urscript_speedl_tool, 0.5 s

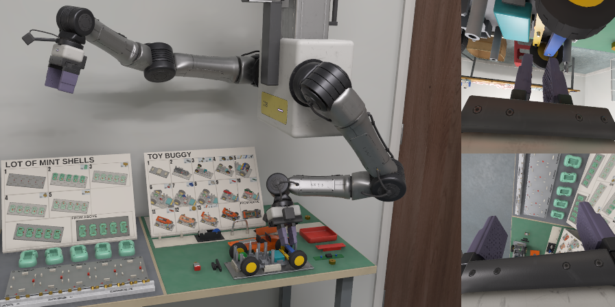R -445 163 1299, -24 95 -19, -61 0 80, 94. L 189 632 1387, 16 83 -53, 96 0 29, 18. Base. Camera 1496, 1 25 97, 100 -2 0

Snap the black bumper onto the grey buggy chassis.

speedl(in_tool([0.000, 0.000, 0.000, 0.00, 0.00, 0.00]), a=5) # right
rq_move(0) # right
speedl(in_tool([-0.008, -0.160, -0.070, 0.03, 0.46, 0.03]), a=5) # left
rq_move(207) # left
set_base([0.000, 0.000, 0.000])
